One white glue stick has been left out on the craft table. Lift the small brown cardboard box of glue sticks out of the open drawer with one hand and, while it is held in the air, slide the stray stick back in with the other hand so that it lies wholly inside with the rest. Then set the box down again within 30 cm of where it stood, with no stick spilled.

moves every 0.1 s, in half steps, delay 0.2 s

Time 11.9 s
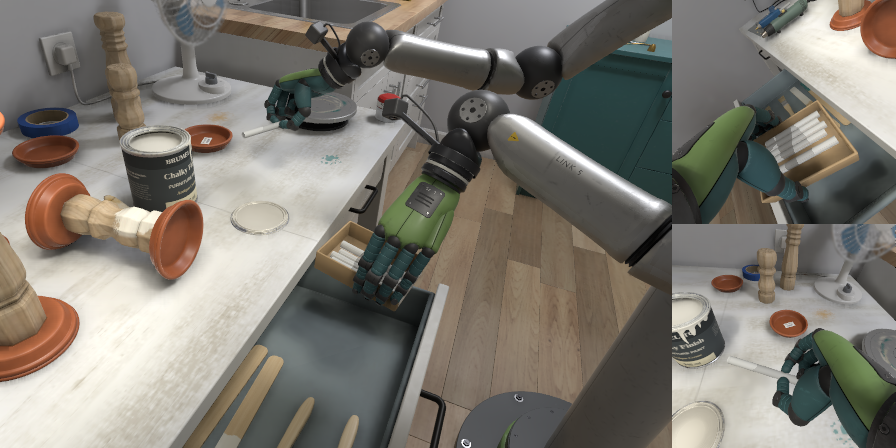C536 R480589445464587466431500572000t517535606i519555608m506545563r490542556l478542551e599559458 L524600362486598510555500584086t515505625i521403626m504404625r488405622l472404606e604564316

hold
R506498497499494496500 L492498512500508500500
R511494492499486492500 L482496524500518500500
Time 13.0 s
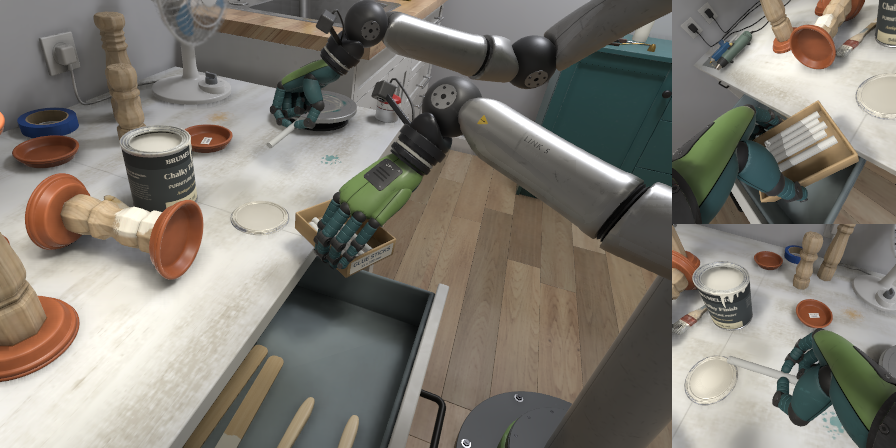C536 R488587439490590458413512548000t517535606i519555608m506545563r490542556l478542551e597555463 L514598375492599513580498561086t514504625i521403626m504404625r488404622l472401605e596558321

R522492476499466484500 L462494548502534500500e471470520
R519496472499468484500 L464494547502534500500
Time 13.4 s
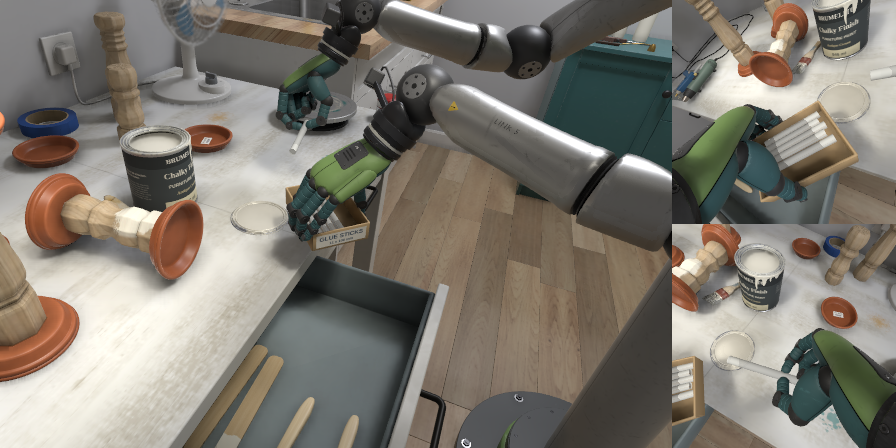C536 R494585434514590459406525522000t517535606i519555608m506545563r490542556l478542551e594551464 L505597387499599515594496535086t514504625i522403626m504404625r488404622l472401605e590552326

R508504458500474488500 L470494536502526500500
R504506458500482490500 L479496528502520500500r500503500e481472520
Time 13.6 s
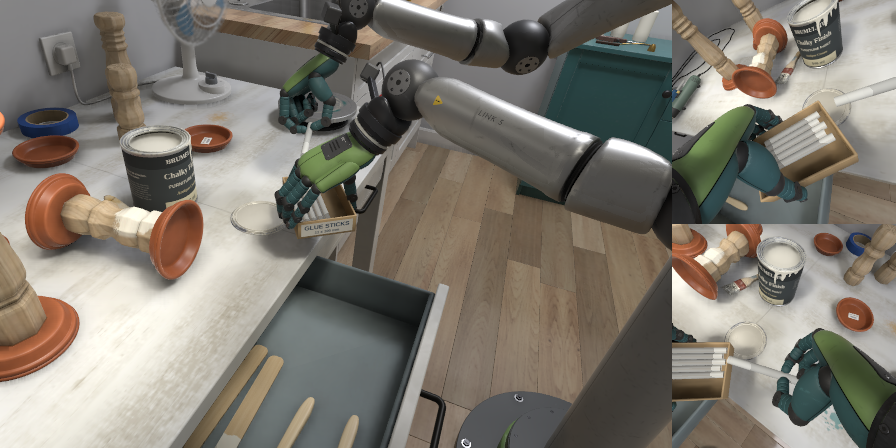C536 R496585430524589461405530511000t517535606i519555608m506545563r490542556l478542551e591549462 L502596392502599515597495522086t514504625i522403626m504404625r488404622l472401605e587549330

R501504473501490494500 L488498514500512500500e487480508
hold
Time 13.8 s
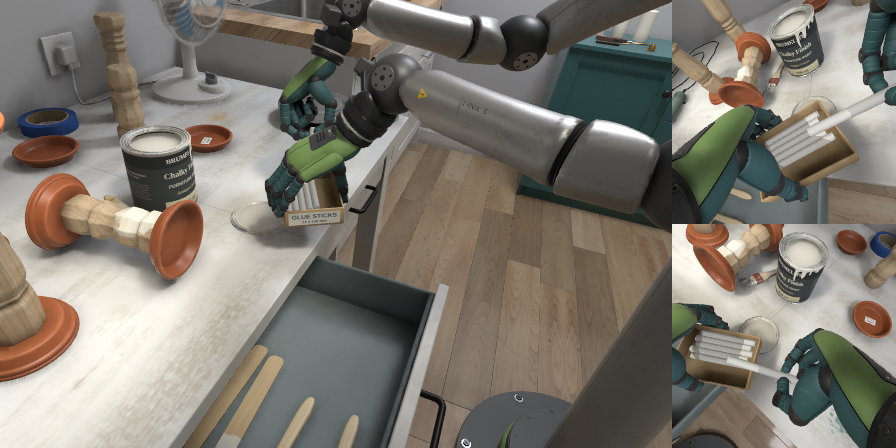C536 R498585426532587463406534501000t517535606i519555608m506545563r490542556l478542551e588546460 L498596396504599515599495512086t515504625i522403626m504404625r488404622l472402605e585545333

R500500500
hold
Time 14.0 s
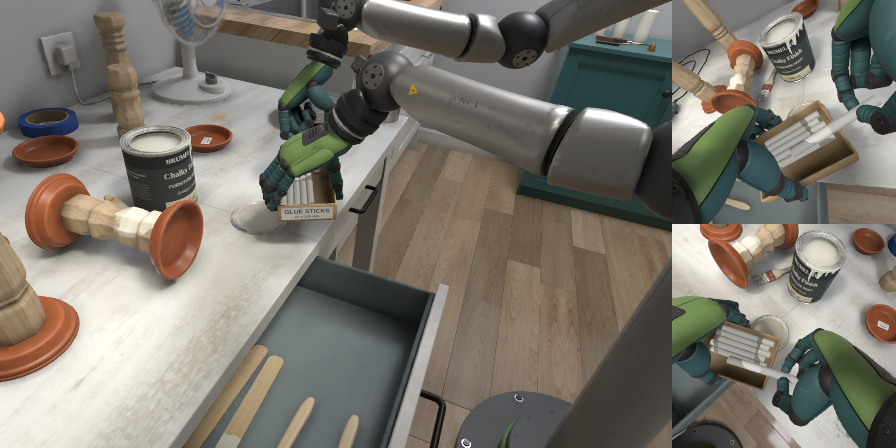C536 R498586422535587465407537497000t517535606i519555608m506545563r490542556l478542551e586545457 L497595398505599515600494507086t515504625i522403626m504404625r488404622l472402605e583543335

L500500500
hold
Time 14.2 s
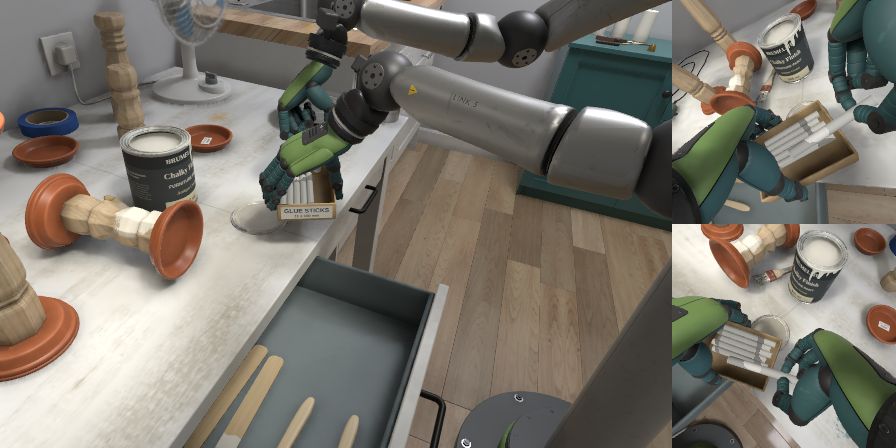C536 R498586422536587465407537497000t517535606i519555608m506545563r490542556l478542551e586545457 L497595398504599515600495506086t515504625i522403626m504404625r488404622l472402605e583543334

R500506492
R502516477502502502500
R502524465
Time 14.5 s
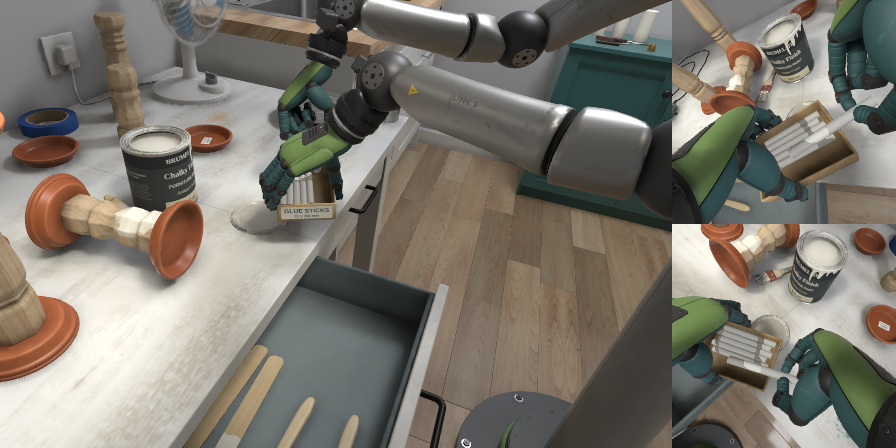C536 R498586422536587465407537497000t517535606i519555608m506545563r490542556l478542551e586545457 L497595398504599515600495507086t515504625i522403626m504404625r488404622l472402605e583543335

R501526463502500502500
R502522467502500500500
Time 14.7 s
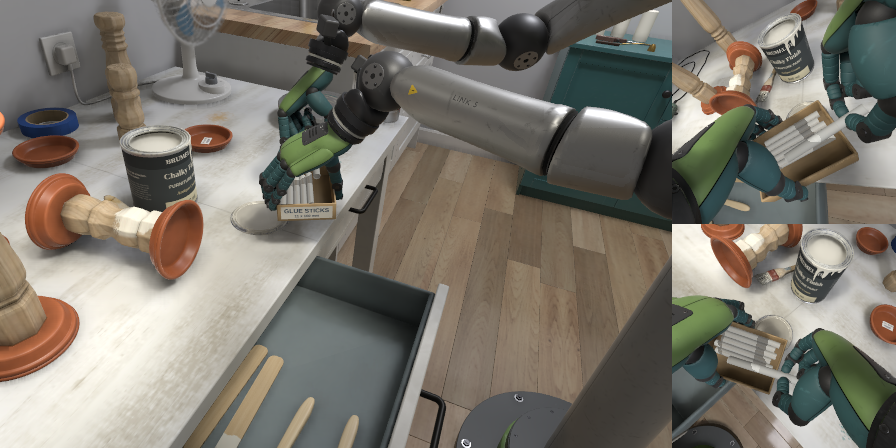C536 R498588419535587466407537498000t517535606i519555608m506545563r490542556l478542551e587545456 L497595398504599515600495507086t515504625i522403626m504404625r488404622l472402605e583543335

R503516471 Lt501484502i499508501r500504501l500501500
R501512475
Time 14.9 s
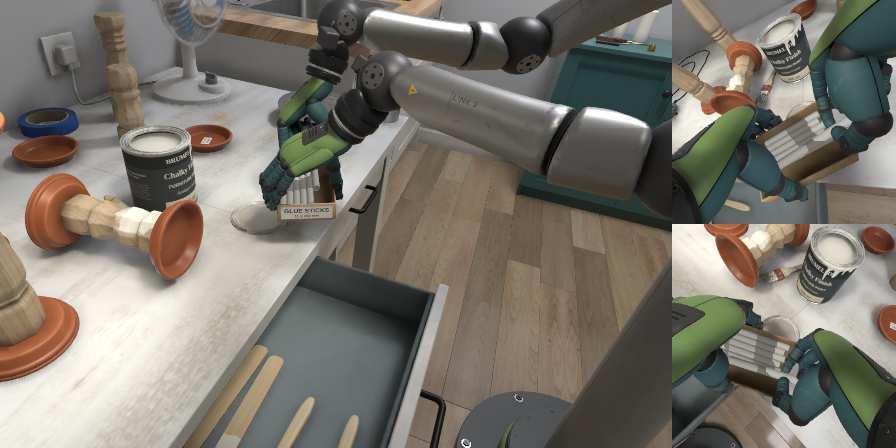C536 R498591415535587466407536498000t517535606i519555608m506545563r490542556l478542551e587546453 L497595398504599515600495507086t515504625i522403626m504404625r488404622l472402605e583543335

R502510479
R501506486t501503499i501497498 Ll500503502
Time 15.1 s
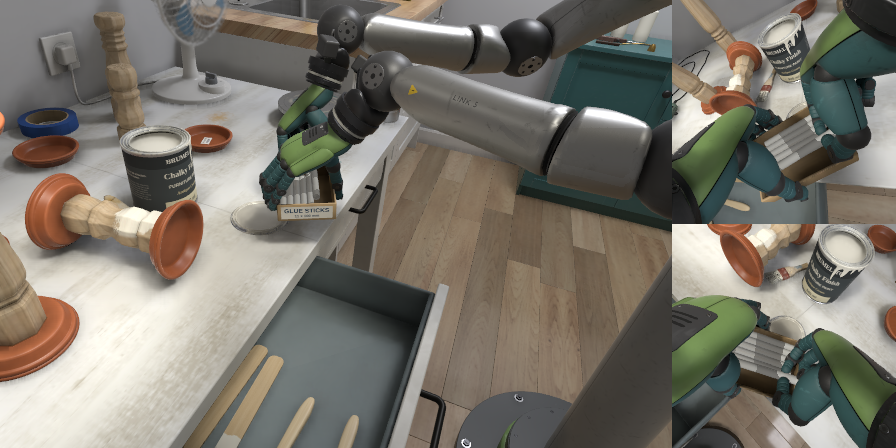C536 R499592412535587466407537498000t517535606i519555608m506545563r490542556l478542551e587547451 L497595398504599515600495507086t516504625i521403626m504404625r488404622l473402606e583543335

R501504494t501500500i500499500
Rt500499500i500501500
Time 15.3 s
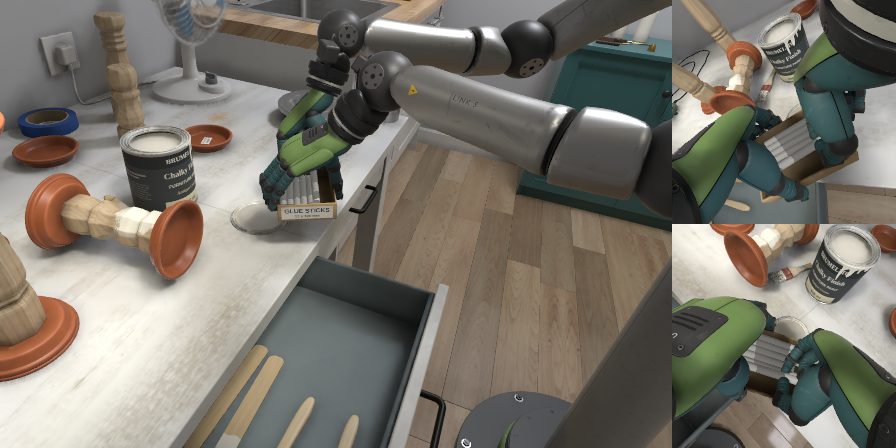C536 R499593410535587466407537498000t517535606i519555608m506545563r490542556l478542551e587547450 L497595398505599515600494507086t516504625i521403626m504404625r488404622l472403605e583543335

Rt500498500i500502500 Lt499484502r500503500l500498499
Rt500497500i500502499 Li501508502l500499500
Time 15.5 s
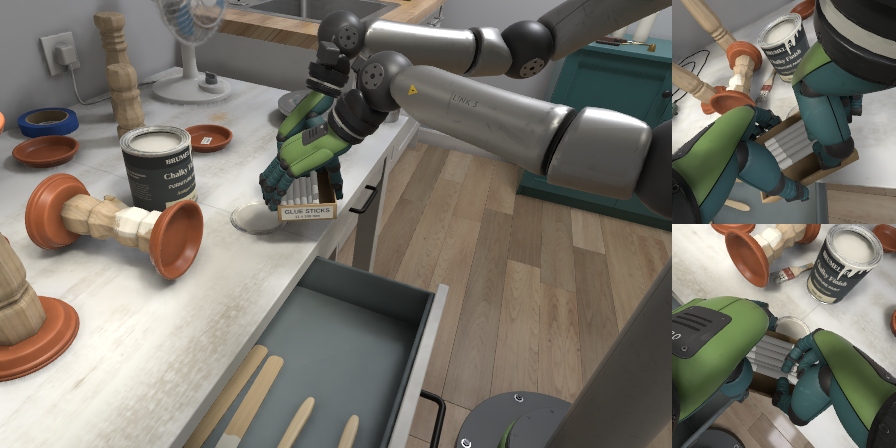C536 R499593410535587466407537499001t518534606i519555608m506545563r490542556l478542551e587547450 L497595398504599515600495507086t516504625i521403626m504404625r488404622l472404606e583543335

Rt500496501i500503500
Rt500494501i499508500m500499504r500499504l500499503 Lt499484502m500506501l500499500
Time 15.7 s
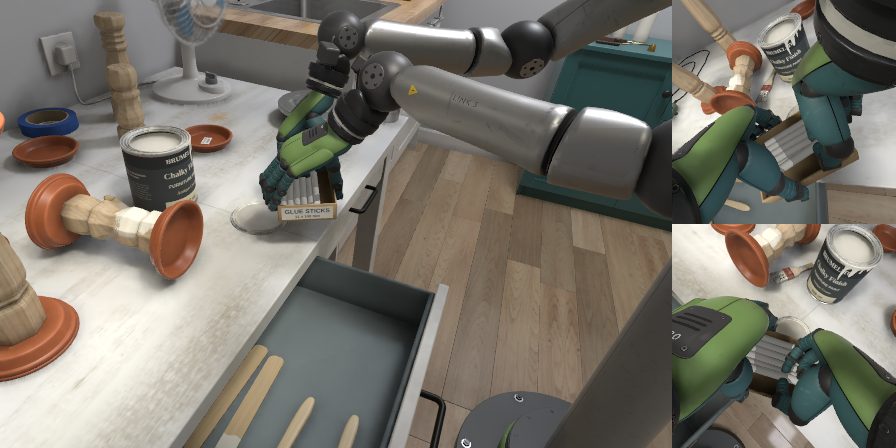C536 R499593410535587466407537499003t518533606i519557608m506545563r490542556l478542551e587547450 L497595398504599515600495507086t516504625i521403626m504404625r487404622l472403606e583543335

Rt500497500m500499506 Ll500501501
Rm500500506r500499509l501498506
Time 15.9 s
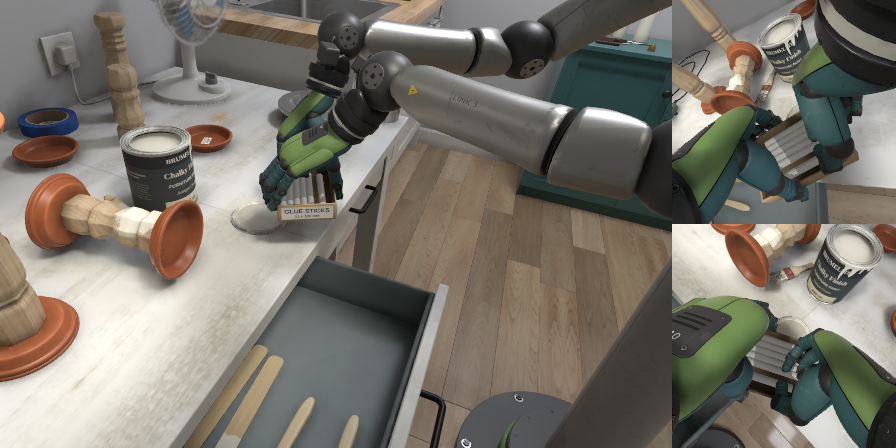C536 R499594410535587466407537499006t518531607i519558608m506545563r490542556l478542551e587547450 L497595398504599515600495507086t516504625i521402626m504404625r487404622l472403606e583543335

Rm500500506r500499508l500499503 Ll500501500
R500490502m500500506r499500508l500500503 Ll500501501
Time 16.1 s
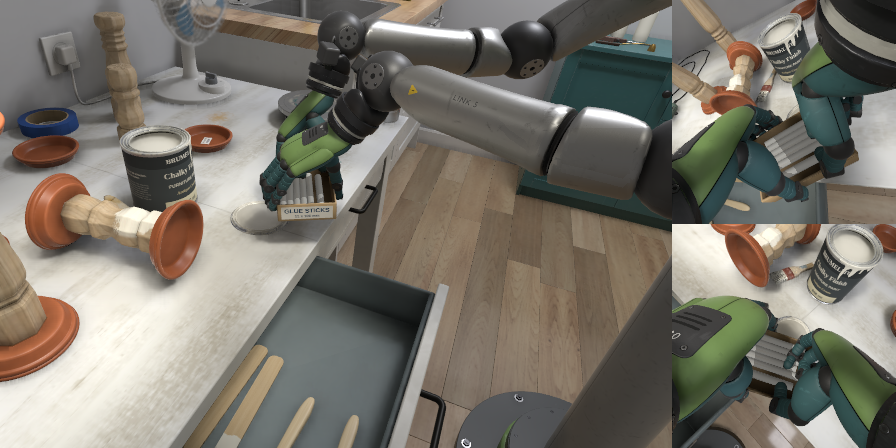C536 R499593410535587466407537499011t518528607i518564608m506544567r490541559l478541553e587547450 L497595398504599515600495507086t516504625i521402626m504404626r487404622l472402606e583543335

R500472508r499500506l500500502
R499456525501500506500t499495500i499506500
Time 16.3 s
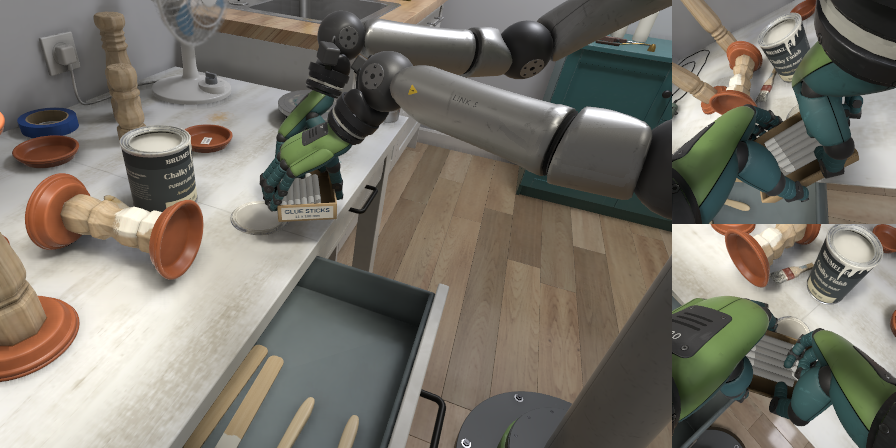C536 R499593410535587466407537499011t518528606i518565608m506544570r490540565l478540556e587547450 L497595398504599515600494507086t516505625i521403626m504404626r487404622l473403606e583543335

R501448547500500512500t499491502i499509500m500500501r500500499 Lt498483502m500505500l499499500
R504450564499500516500t499496500i499505500l501500501
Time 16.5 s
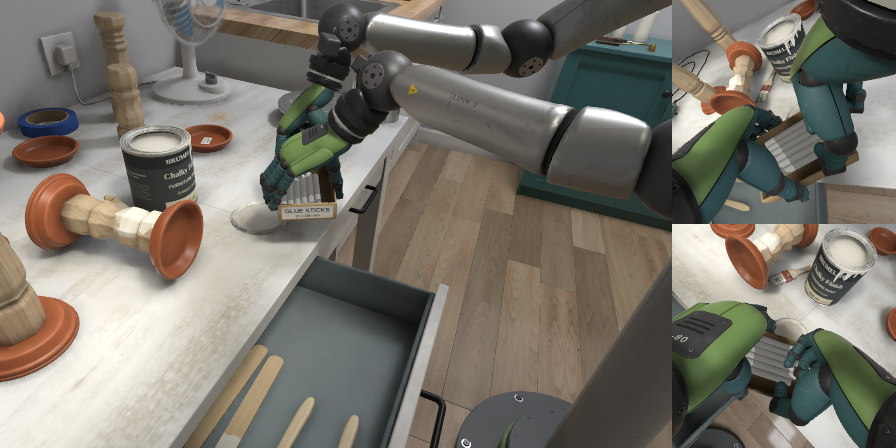C536 R499589411534588466407536499011t518528606i518565608m506544574r490540569l478540558e587547450 L497595398504599515600495507086t516504625i521403626m504404626r487404622l473403606e583543335

R503452571498500521500t499494500i499506500e529512566
R506460562497498519500t499497499r500500498 Lt499484502l500501501
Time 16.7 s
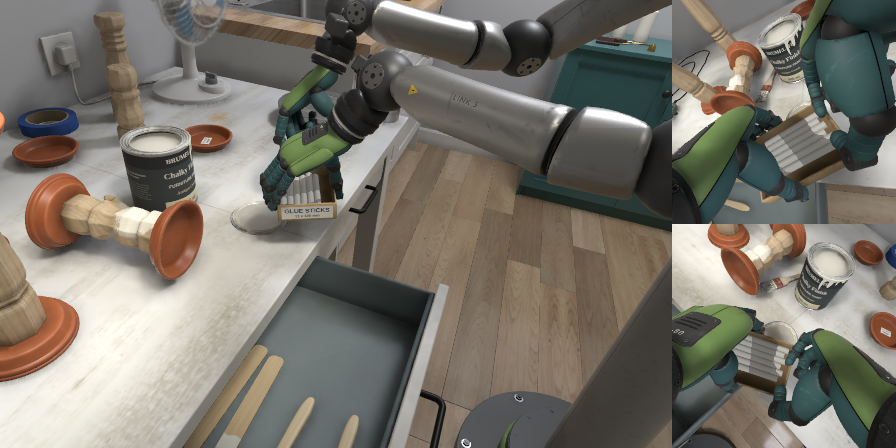C536 R499584417529590467405531499020t517522607i517571608m506544574r490540569l478540558e588548455 L497595398504599515600495507086t515504625i521403626m504404626r487404622l472402606e583543335

R504468554497498517500t499491503i499508503l500499501
R502480534498500511500t499489510i499512511
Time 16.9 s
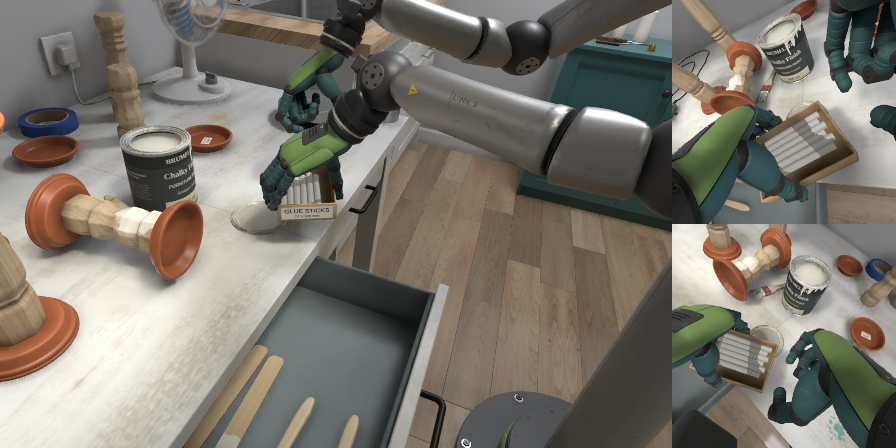C536 R499580423524591466403525499021t517522607i517572608m506544574r490540568l479540558e591549462 L497595398504599515600495507086t515504625i521403626m504404626r487404622l472403606e583543335

R501492514t499487515i499514517 Li500508501l500499500
Rt502490514
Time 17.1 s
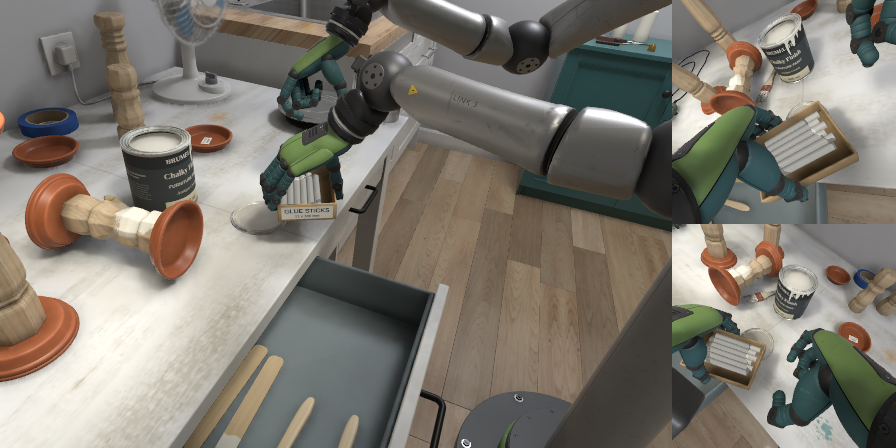C536 R499576430517592465402517498030t516516609i516578610m506544574r490540566l479539559e594550467 L497595398504599515600495507086t515504625i521403626m504404626r487404622l472403606e583543334

Rt501495508i500504506
Rt500498503 Ll500502501
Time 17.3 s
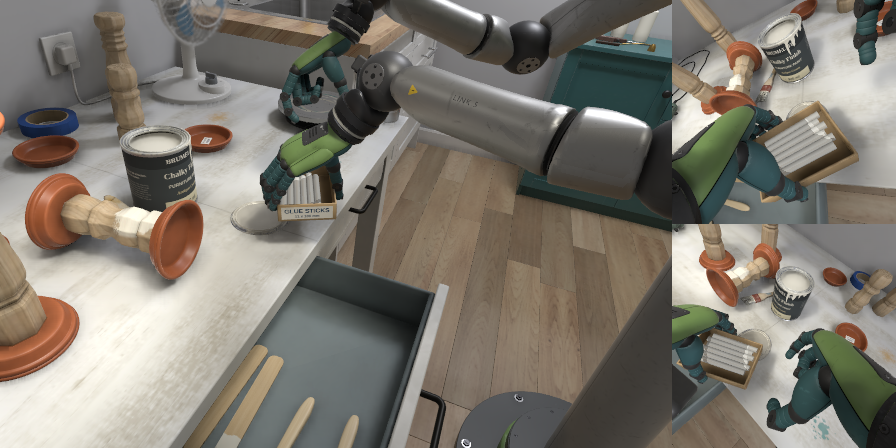C536 R499575430516592465401517498044t515507619i515589623m506544574r490540566l478539559e595550468 L497595398504599515600495507086t515504625i521403626m504404626r487404622l472402606e583543334

L505500493500494500500
Rt499499500 L513500483500486500500
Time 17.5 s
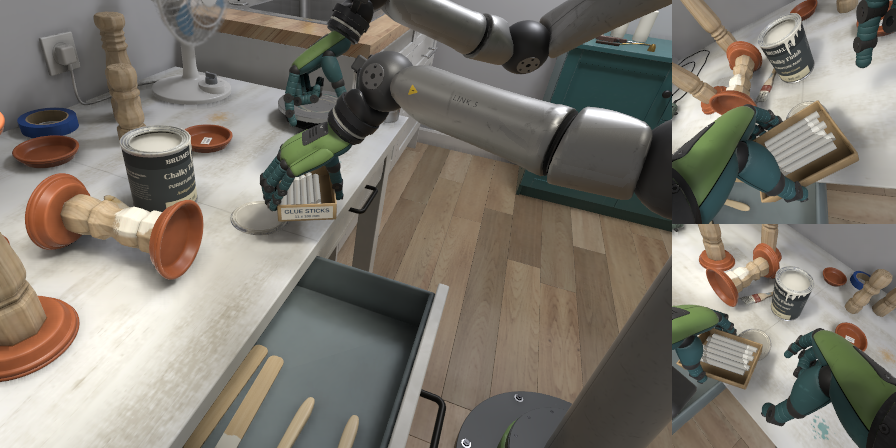C536 R499575431516592465401517498049t517504624i515591625m506544574r490540566l478539559e595550468 L497595398504599515600495507086t515504625i521403626m504404626r487404622l472403606e583543335

L521502472500478500500
L528502464500470500500
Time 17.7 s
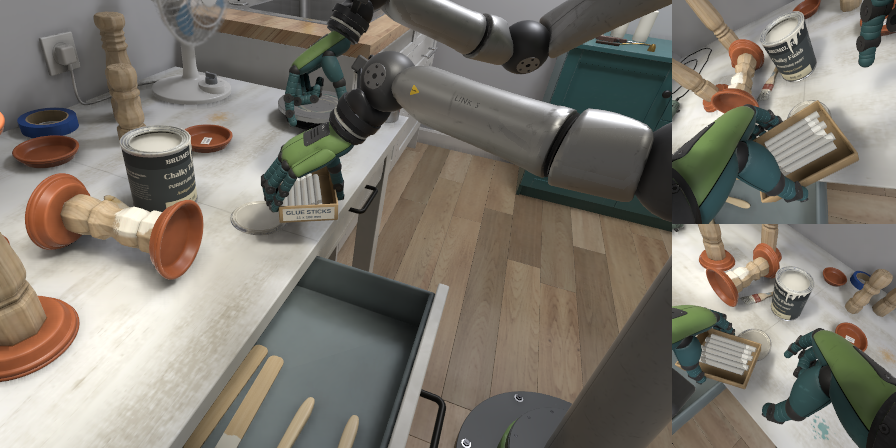C536 R499575431517592465401517498048t516504625i515591625m506544574r490540566l478539559e595550468 L498595397504599515599495510086t515504625i521403626m504404626r487404622l472403606e583543334

L531504460500466500500
L533504457498464500500
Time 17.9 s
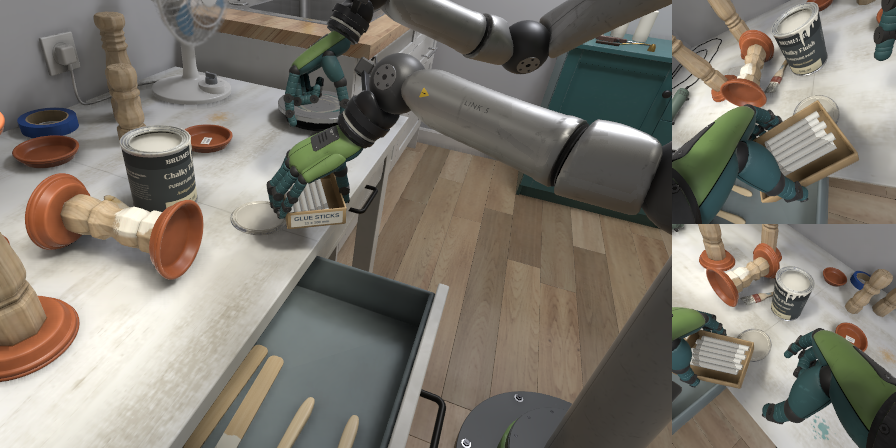C536 R499575430517592465401517498049t515503624i515591625m506544574r490540566l478539559e595550468 L500596394502599515598495519086t515504625i521403626m504404626r487404622l472403606e585546331

L534506455498464500500
L535504457498464500500
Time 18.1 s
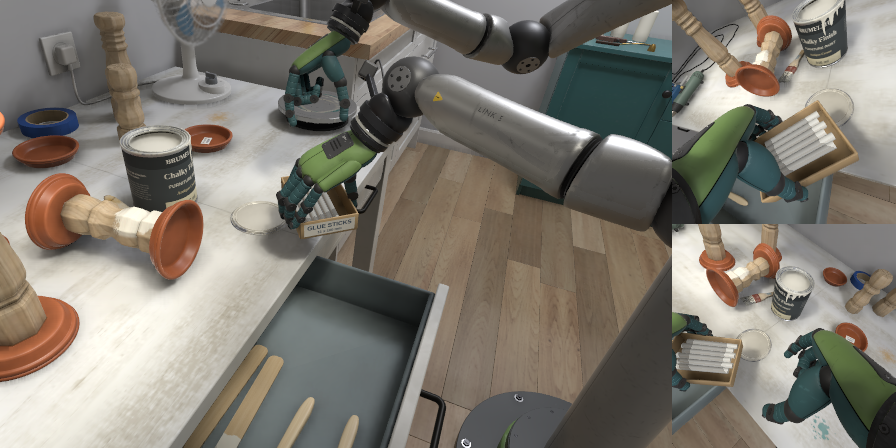C536 R499575430517592465401517498049t515503624i515591625m506544574r490540566l478539559e595550468 L503596391501599515596495529086t515504625i521403626m504404626r487404622l472403606e587549328

L533504457498462500500e517518481
L533504457498462500500e515516483
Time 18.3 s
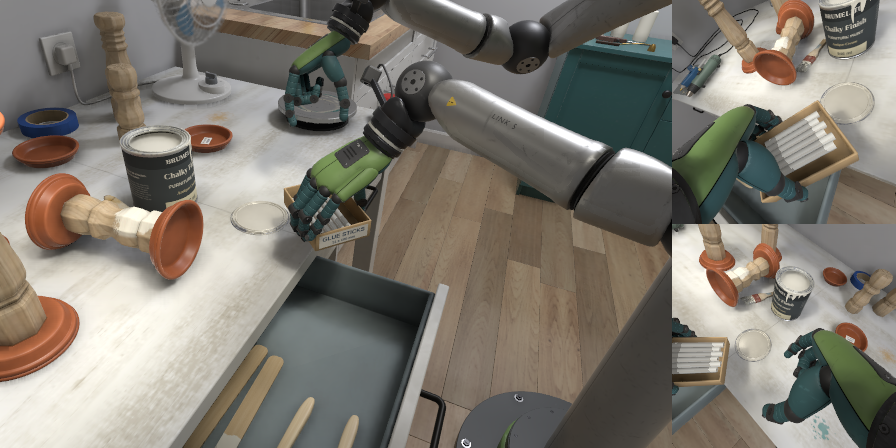C536 R499575430517592465401517498049t515503624i515591625m506544574r490540566l478539559e595550468 L508597384498599514589496545086t515504625i521403626m504404626r487404622l472403606e589552326

L535504457498464500500e517518484
L535504457500464500500
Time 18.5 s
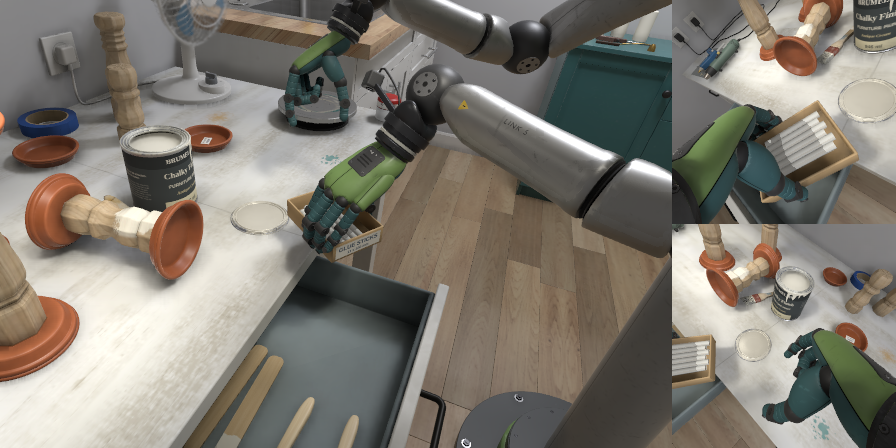C536 R499575430517592465401517498049t515503624i515591625m506544574r490540566l478539559e595550468 L511597380495599513582496558086t515504625i521403626m504404626r487404622l472403606e591554324

L533506457500464500500
L532508455498464500500
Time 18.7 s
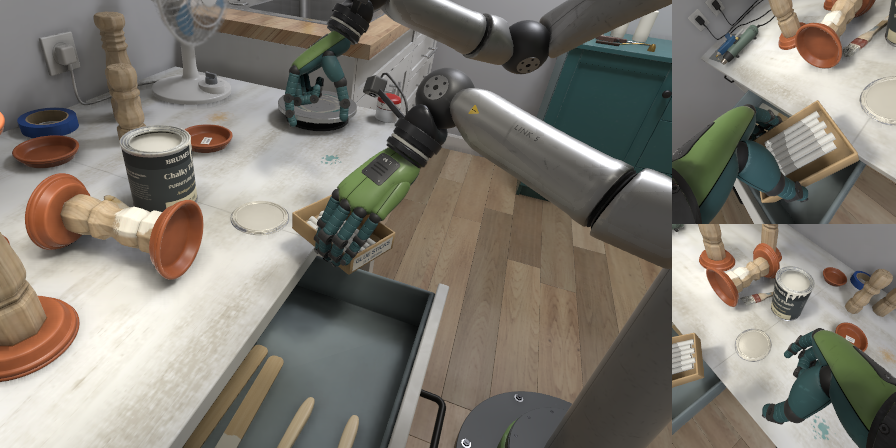C536 R499575430517592465401517498049t515503624i515591625m506544574r490540566l478539559e595550468 L515597375493599512573497568086t515504625i521403626m504404626r487404622l472403606e593556322

L533520457498464500500
L531540461498466500500
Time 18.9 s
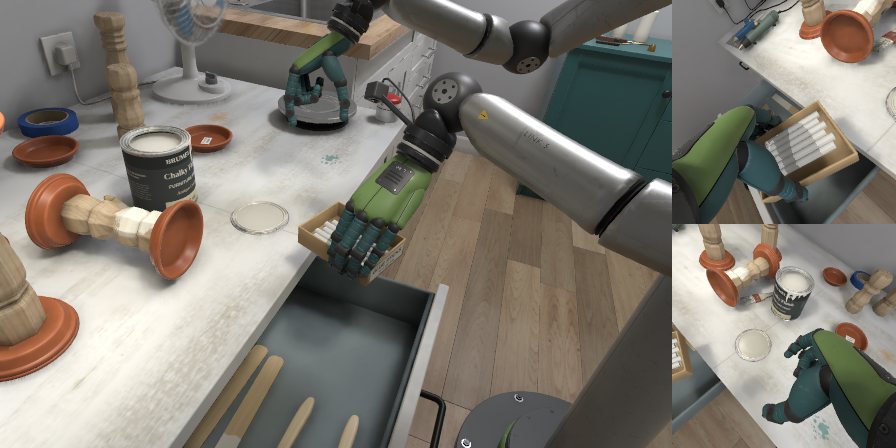C536 R499575430517592465401517498049t515503624i515591625m506544574r490540566l478539559e595550468 L518598370491599511563497578086t515504625i521403626m504404626r487404622l472403606e596558321

L523568471498474498500
L512590486500488498500e518516509
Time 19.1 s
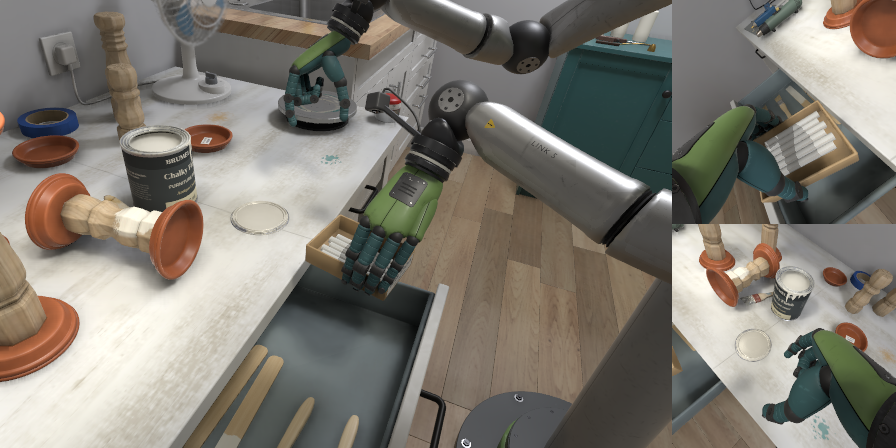C536 R499575430517592465401517498049t515503624i515591625m506544574r490540566l478539559e595550468 L522601365489599509552498586086t515504625i521403626m504404626r487404622l472403606e598560320

L504602497e515512513
L500602500e512510522
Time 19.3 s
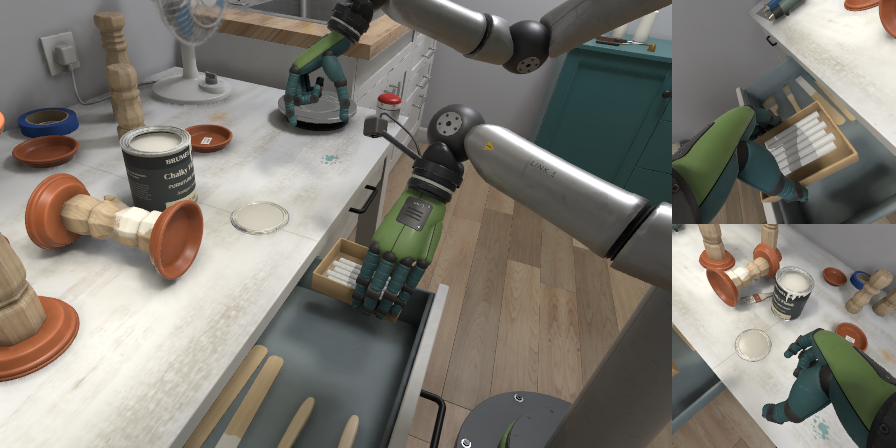C536 R499575430516592465401517498049t515503624i515591625m506544574r490540566l478539559e595550468 L524609362489599507544498590086t515504625i521403626m504404626r487404622l472403606e601563321

L500594502e509508527
L500584500498500500500e504504530
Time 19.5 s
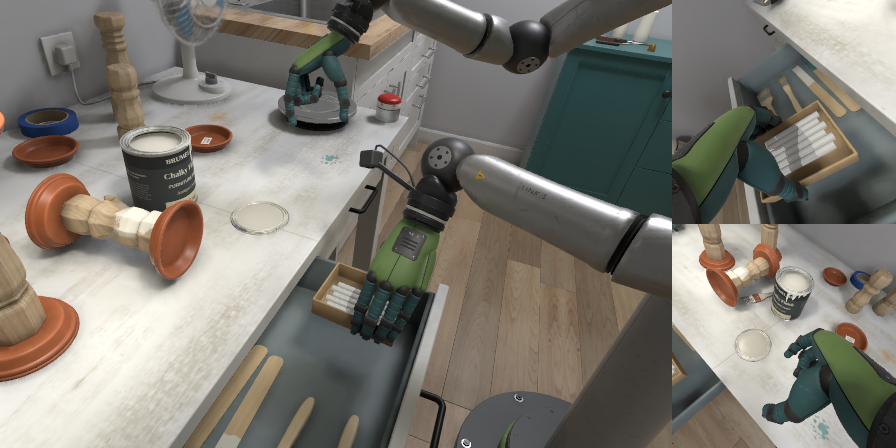C536 R499575430516592465401517498049t515503624i515591625m506544574r490540566l478539559e595550468 L524621362489599508544498590086t515504625i521403626m504404626r487404622l472403606e603564322

L500570500
L500554500t500484502r501504501l499501500
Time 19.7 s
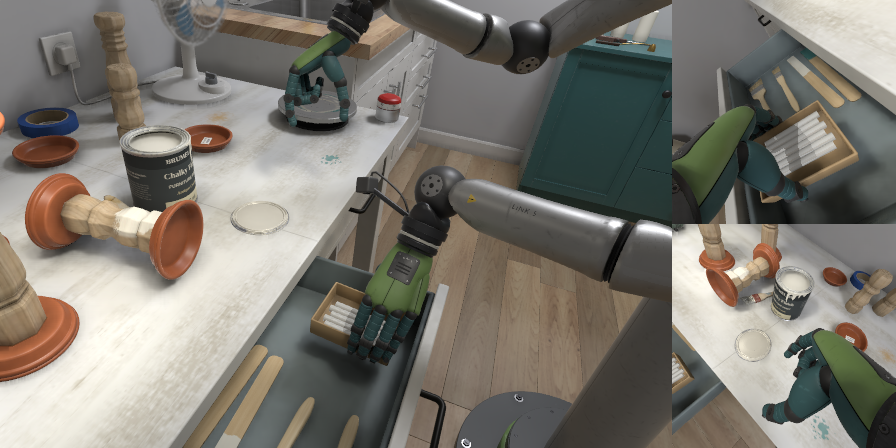C536 R499575430517592465401517498049t515503624i515591625m506544574r490540566l478539559e595550468 L524631362490599507544498590086t515504625i521403626m504404626r487404622l472403606e604565325

L500540502
L500528500
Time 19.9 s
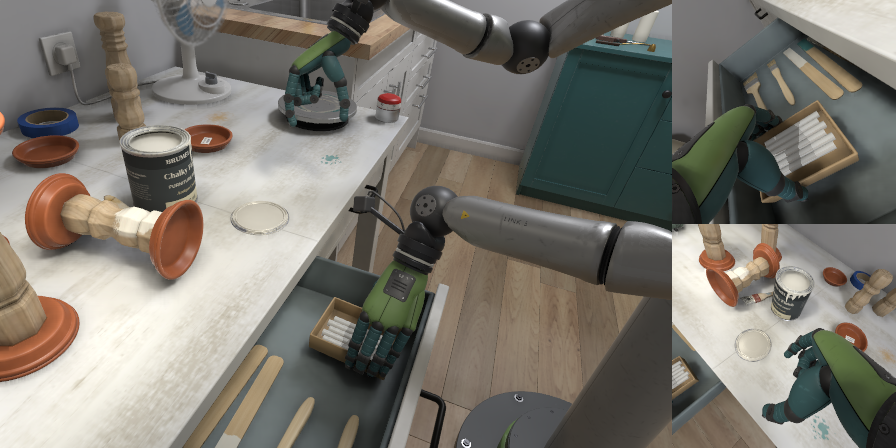C536 R499575430517592465401517498049t515503624i515591625m506544574r490540566l478539559e595550468 L524638362490599507544499590086t515504625i521403626m504404626r487404622l472403606e604565329

L500516500i500508501r500502500l499501501
L500506500500498500500
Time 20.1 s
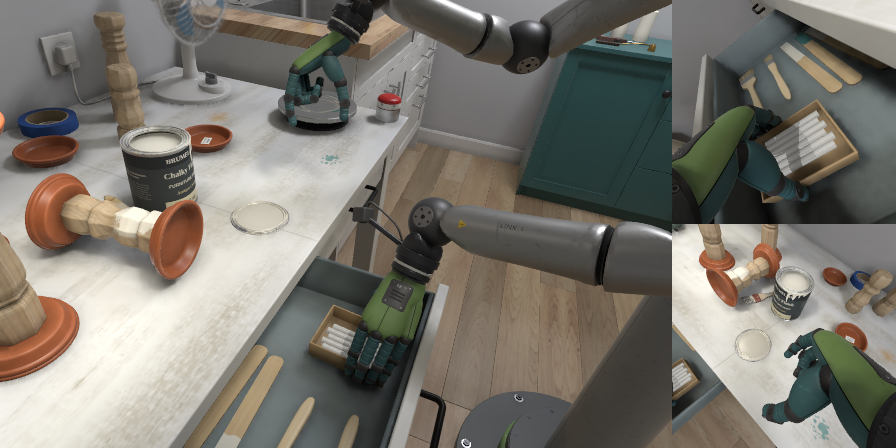C536 R499575430516592465401517498049t515503624i515591625m506544574r490540566l478539559e595550468 L524642362489599507544499590086t516505625i521403626m504404626r488405623l472404607e604565331

hold
Lt498483502l499500500
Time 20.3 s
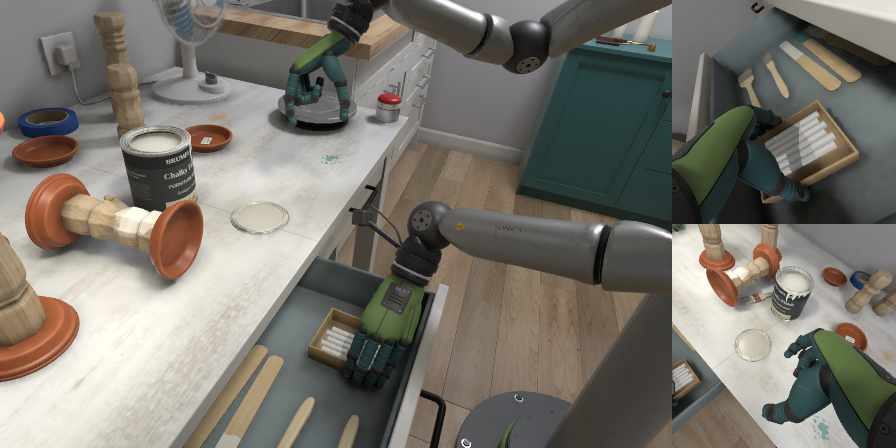C536 R499575430516592465401517498049t515503624i515591625m506544574r490540566l478539559e595550468 L524643362489599506544499590086t517505625i521404626m504404626r488405622l472404607e604565332

hold
Lt499492501i500504501m500502500r500501500l500499500
L502504498t501500500i500501500m500501500r500501500l500501500
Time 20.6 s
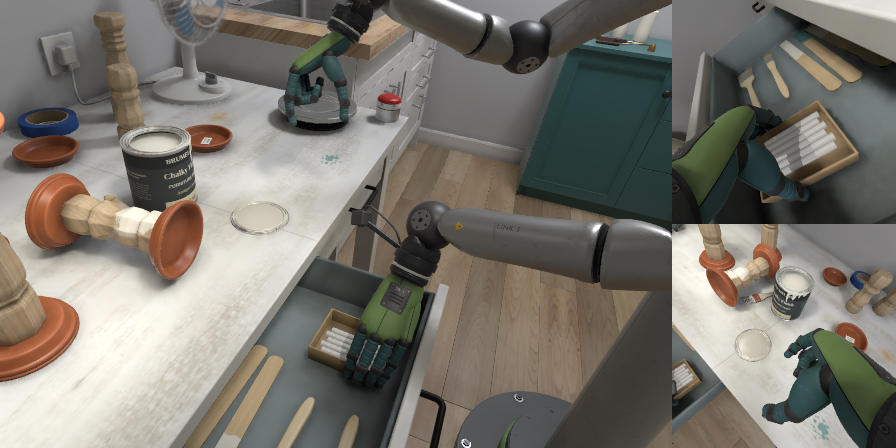C536 R499575430516592465401517498049t515503624i515591625m506544574r490540566l478539559e595550468 L524643362489599506543499590086t516505625i521404626m504404626r488404622l472403606e604565333

Lt501501500i500499500m500499500r500499500l500501500
Lt500501500i500498500m500498500r500498500l499498499
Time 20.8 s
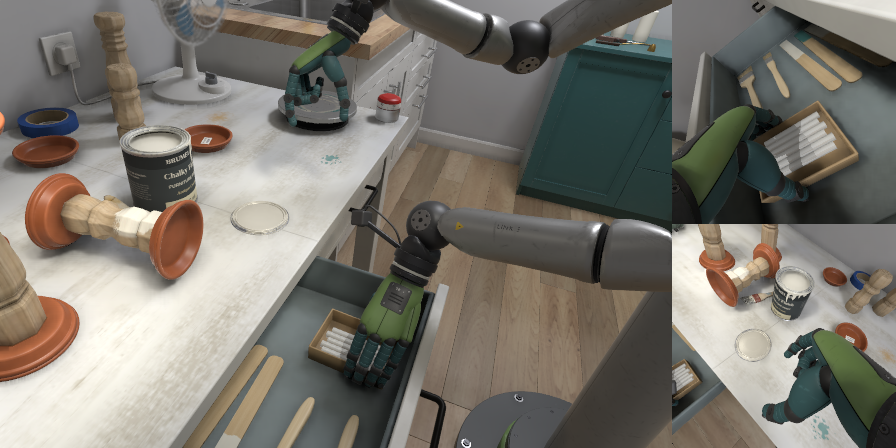C536 R499575430517592465401517498049t515503624i515591625m506544574r490540566l478539559e595550468 L524643362489599506543499590086t516505625i521404626m504404626r488404622l471402606e604565333

Lt499500500i500497500m500497500r500497500l499497499
Lt499500500m500497500r500497500
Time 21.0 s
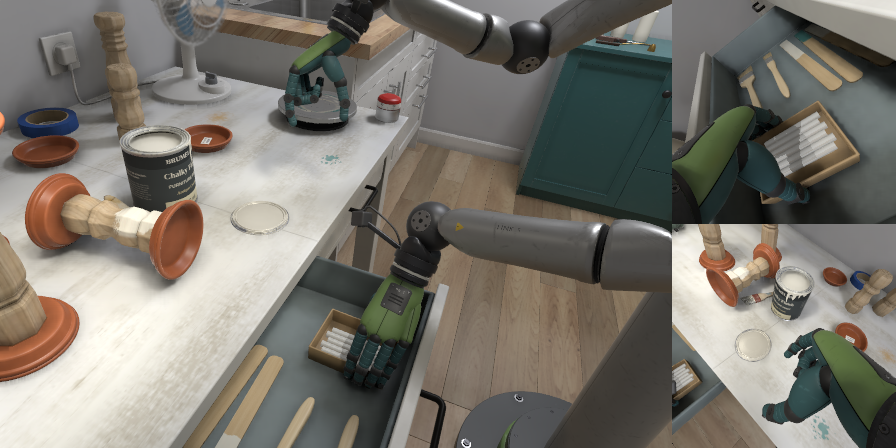C536 R499575430517592465401517498049t515503624i515591625m506544574r490540566l478539559e595550468 L524643362489599506543499590088t517507624i521403626m504404626r488404622l472403606e604565333

L500500500t499504499i500495499m500492500r500493500l500496498
L500496500t498504499i500493498r500492500l500494497
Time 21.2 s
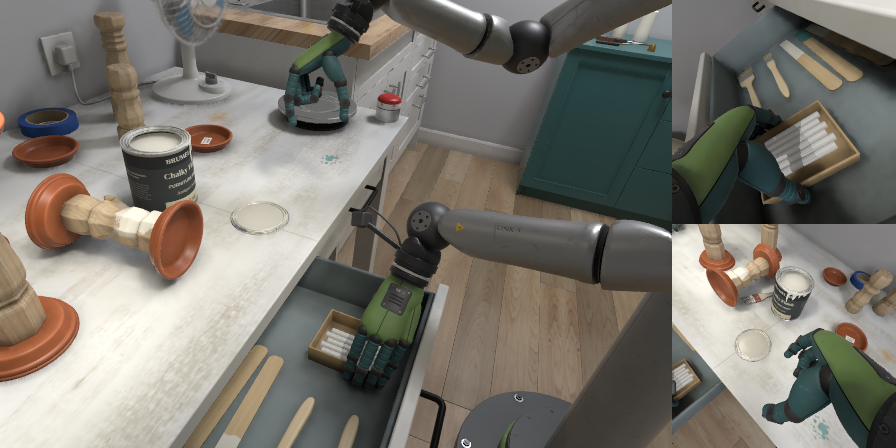C536 R499575430517592465401517498049t515503624i515591625m506544574r490540566l478539559e595550468 L524644362489599506543499590092t517509624i521401626m504402626r488402622l472402606e604565333

L500482500t498504499
L500464500t499501499i500498499m500498499r500497499
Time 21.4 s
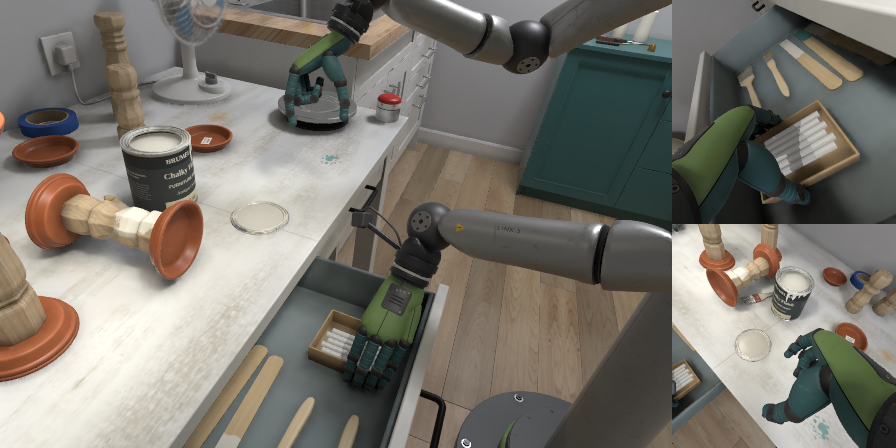C536 R499575430517592465401517498049t515503624i515591625m506544574r490540566l478539559e595550468 L524644362489599506543499590096t517510624i521399625m504399626r488400622l472401605e604565333

L500442500t500499500
L500422500500502500500t500499500e497498462
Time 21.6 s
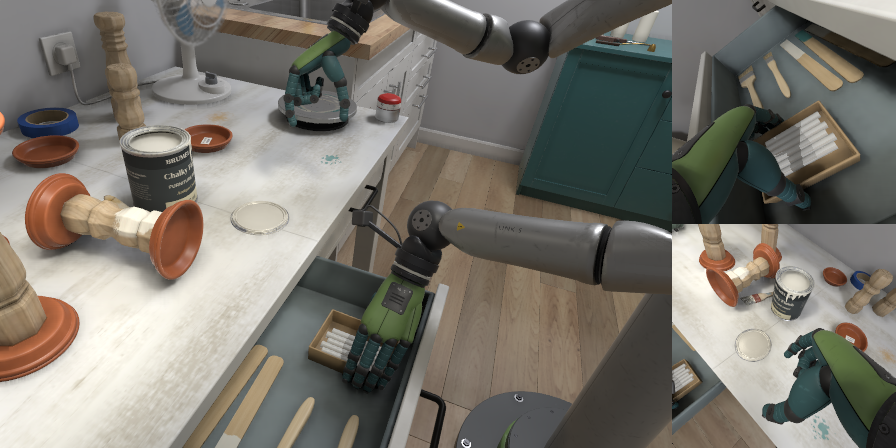C536 R499575430517592465401517498049t515503624i515591625m506544574r490540566l478539559e595550468 L524642362489599507543499590096t515513623i521394624m504395626r488394622l472397603e604565332

L500410492500506500500
L503404483500514500500
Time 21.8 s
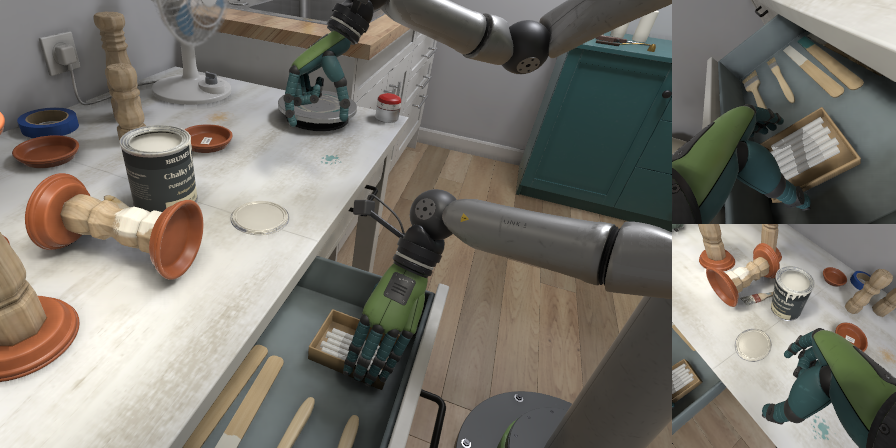C536 R499575430517592465401517498049t515503624i515591625m506544574r490540566l478539559e595550468 L524636362489599507543499590096t515512623i521394624m504394625r488394622l472397603e605565329

L507408474500520500500
L510412468500526500500
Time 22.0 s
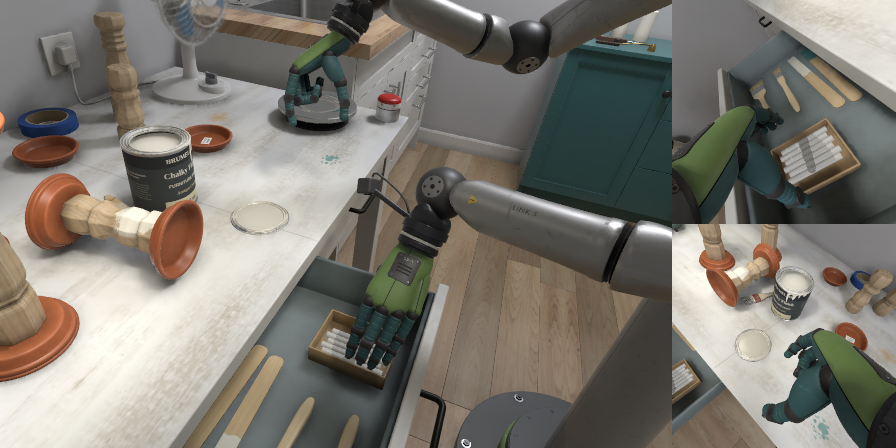C536 R499575430517592465401517498049t515503624i515591625m506544574r490540566l478539559e595550468 L524626362489599507545499589096t515512623i521394624m504394625r488393621l472397603e604565324

L510424468500526500500e502486426
L509440472500522500500
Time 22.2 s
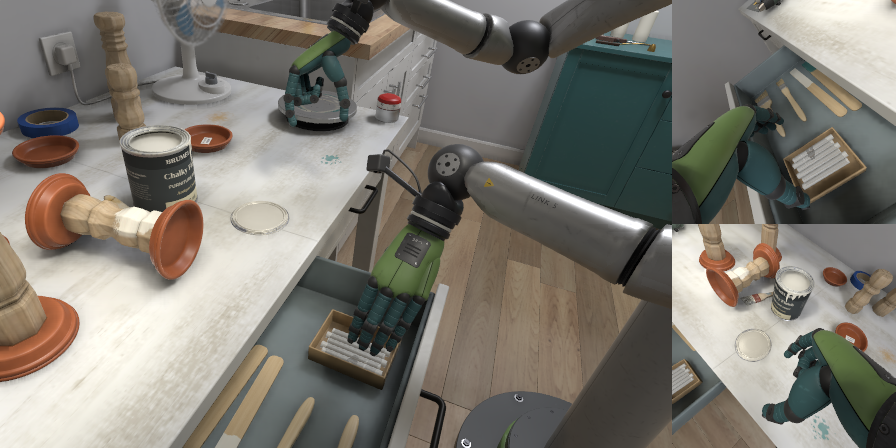C536 R499575430517592465401517498049t515503624i515591625m506544574r490540566l478539559e595550468 L525618360489599507550499587096t515512623i521394624m504394625r488393621l472397603e605565317

L505462481500516500500
L503484493
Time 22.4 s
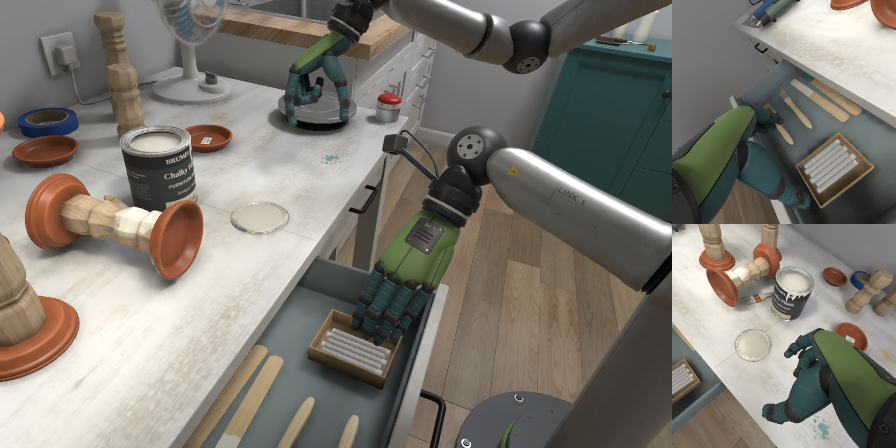C536 R499575430517592465401517498049t515503624i515591625m506544574r490540566l478539559e595550468 L526607355490599509560499580096t515512623i521394624m504394625r488393621l472396603e605564308

hold
hold
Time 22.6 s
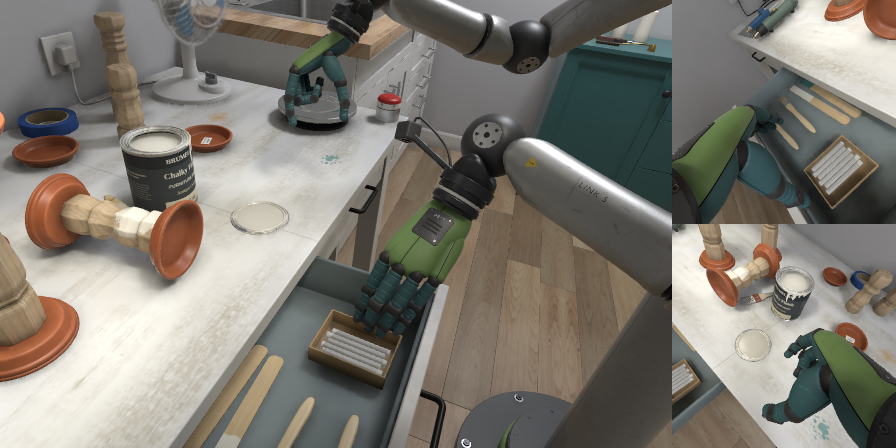C536 R499575430517592465401517498049t515503624i515591625m506544574r490540566l478539559e595550468 L527603353491599509565499576096t515512623i521394624m504394625r488393621l472396603e605562304

hold
hold
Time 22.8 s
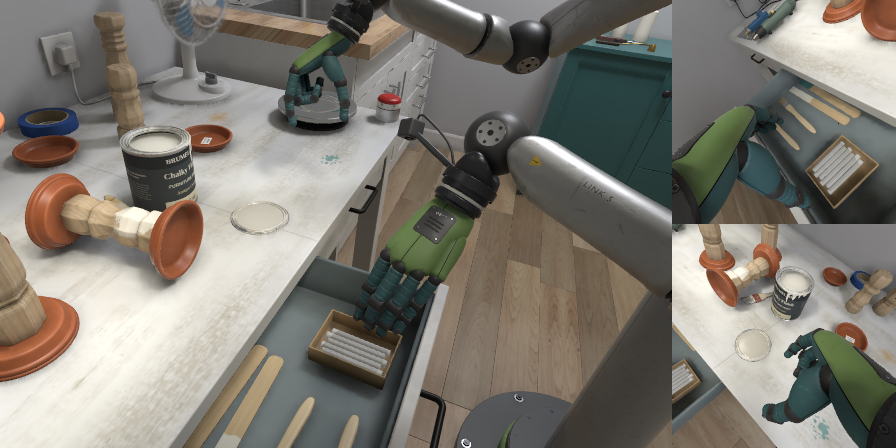C536 R499575430517592465401517498049t515503624i515591625m506544574r490540566l478539559e595550468 L527602353491599510565499576096t515512623i521394624m504394625r488393621l472396603e606562303

hold
hold
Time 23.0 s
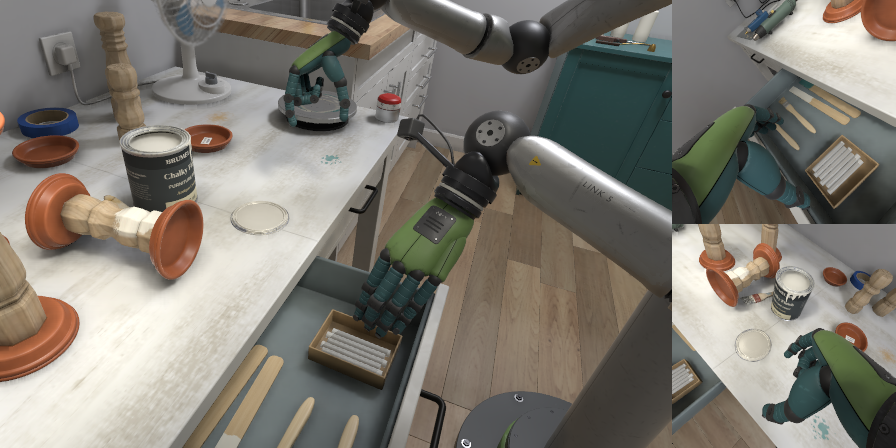C536 R499575430517592465401517498049t515503624i515591625m506544574r490540566l478539559e595550468 L527602353491599509565499576096t515512623i521394624m504394625r488393621l472396603e606562304

hold
hold
